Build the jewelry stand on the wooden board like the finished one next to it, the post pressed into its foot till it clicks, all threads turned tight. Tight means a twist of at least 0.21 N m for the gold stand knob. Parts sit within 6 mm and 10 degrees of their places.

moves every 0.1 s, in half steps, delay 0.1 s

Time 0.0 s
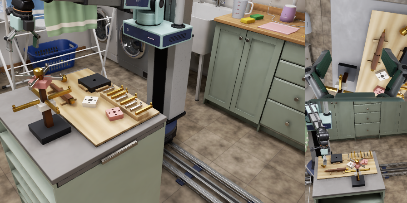C532 R380601505480598497558514580096e405551527

hold
R523496494
R561492486
R606486476
R639480467
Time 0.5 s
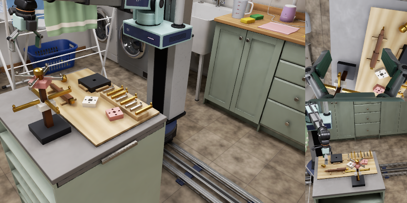C532 R385601504480598497558514580096e407550527

R655480460
R660480456
R655480460
R646480469
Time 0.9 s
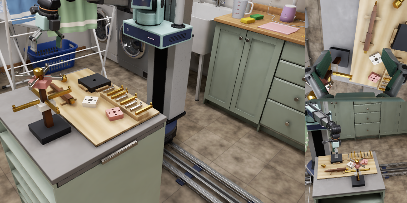C532 R410598497480598497558514580096e428548522

R624480481
R599482487
R566488491
R537494496
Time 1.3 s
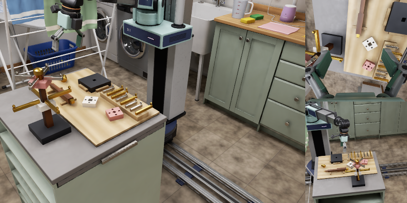C532 R429594494480598497558514580096e447545519

hold
hold
hold
hold
B500502500
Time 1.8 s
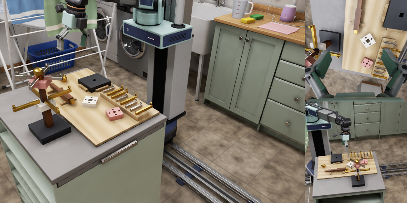C532 R432594494480598497558514580096e451544519

B500505500
B500511500
B500517500
B500523500
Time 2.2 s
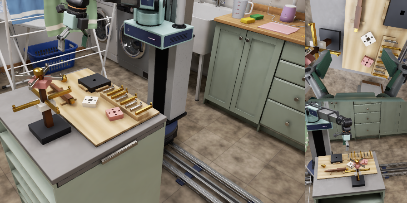C532 R434594492480598497558514580096e452544517

B500529500
B500534500
B500539500
B500544500
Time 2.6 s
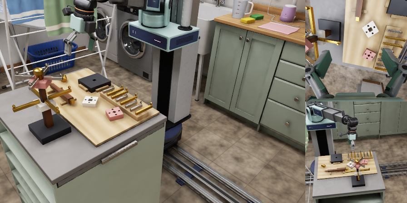C532 R443594482480598497558514580096e460544509

B500549500
B500553499
B500557499
B500560500
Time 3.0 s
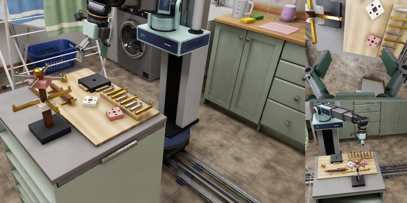C532 R458594467480598497558514580096e474544494

B500564500
B499567500
B499570500
B500571500
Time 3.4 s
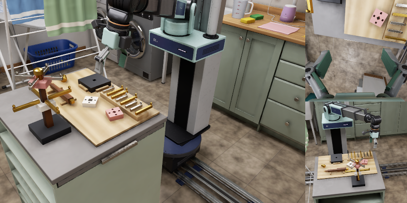C532 R477594448480598497558514580096e493544475

B500573499
B500575499
B500576500
B500576500
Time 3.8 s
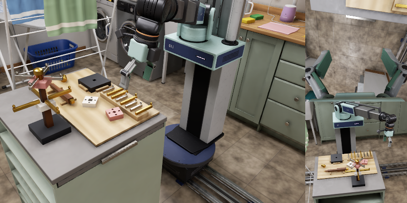C532 R498594425480598497558514580096e514544453

B500576500
B499576500
B499575500
B500573500
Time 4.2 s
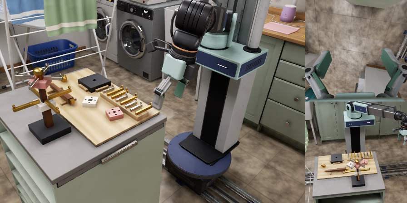C532 R521594402480598497558514580096e537544430

B500572499
B500570499
B500567500
B499564500
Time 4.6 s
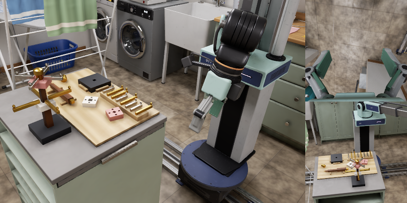C532 R541594380480598497558514580096e558544408

B499561500
B500557500
B500553500
B500548500
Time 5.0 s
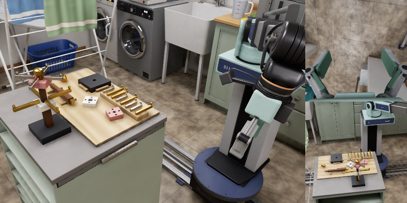C532 R559594362480598497558514580096e576544389

B500544500
B499539500
B499534499
B500528500
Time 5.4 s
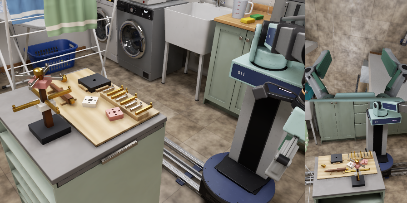C532 R572594349480598497558514580096e589544375

B500523500
B500518500
B500512500
B500506500
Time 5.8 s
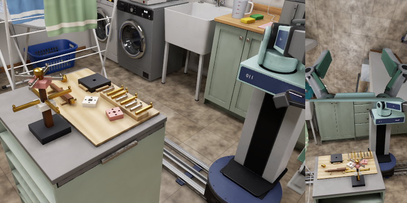C532 R578594343480598497559514580096e596544368

hold
hold
hold
hold
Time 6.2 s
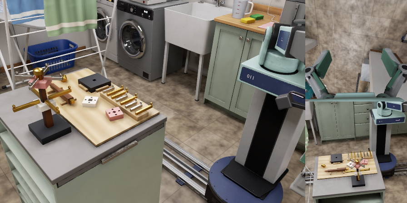C532 R578594342480598497559514580096e597544367

R474504530500500500460
R445508562500500500460
R415510599500500500460
R399510621500500500460
R392508634
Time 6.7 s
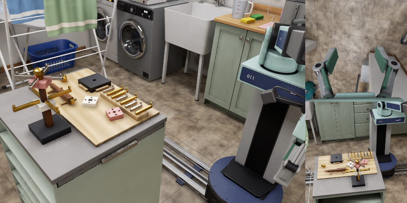C532 R572595350480598497559514580062e591545374

R390508639
R388508640
R387510638500502500500
R385510638495516497500
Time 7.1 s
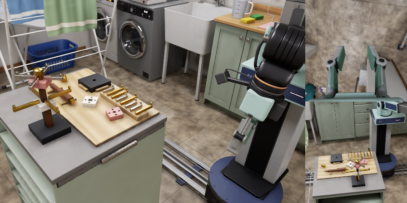C532 R554596371481598497558514580047e577547394

R385510638492532494500
R385512637486550490500
R385512637483564487500
R384514635482574483500
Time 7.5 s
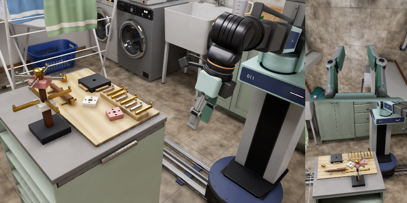C532 R536598393483598496569515571047e560548415

R383514633481582481500
R383516631482590478500
R380518630484594476500
R378520630484600471500
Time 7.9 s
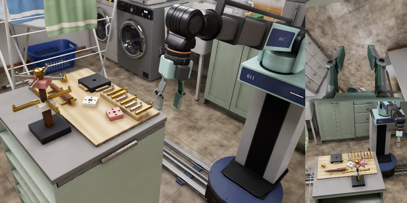C532 R517600415490599491594512533047e541550436

R378522628486602469500
R377522626489606466500
R377524624491606465500
R373526621494608462500
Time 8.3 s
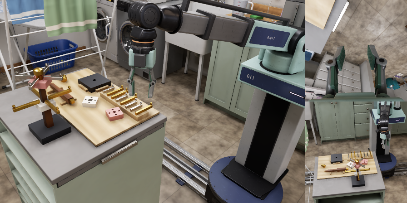C532 R497604436501599485597496477047e518553456

R371528620498608461500
R370528618501608458500
R370532616503608457500
R369534614507606456500
